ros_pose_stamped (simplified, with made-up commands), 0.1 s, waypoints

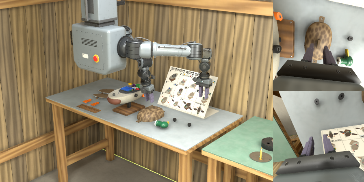R 537 -400 982, 0 0 -100, 1 100 0, 33. L 362 -82 927, 26 -2 -96, -7 -100 0, 34. Base. Camera -1676 -1798 1941, 70 63 -34, 67 -75 -1
right_pose: {position: {x: 0.5374, y: -0.3998, z: 0.9822}, orientation: {x: -0.003, y: -1.000, z: 0.000, w: 0.001}}
right_gripper: {position: 0.0328}
left_pose: {position: {x: 0.3622, y: -0.0818, z: 0.9267}, orientation: {x: 0.991, y: -0.035, z: 0.132, w: 0.004}}
left_gripper: {position: 0.0338}
base: {forward: 0.0000, left: 0.0000, turn_left: 0.000}

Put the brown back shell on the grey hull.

right_pose: {position: {x: 0.5377, y: -0.4007, z: 0.9827}, orientation: {x: -0.003, y: -1.000, z: 0.000, w: -0.001}}
left_pose: {position: {x: 0.3655, y: -0.0856, z: 0.9017}, orientation: {x: 0.991, y: -0.035, z: 0.132, w: 0.005}}
base: {forward: 0.0004, left: -0.0006, turn_left: 0.000}
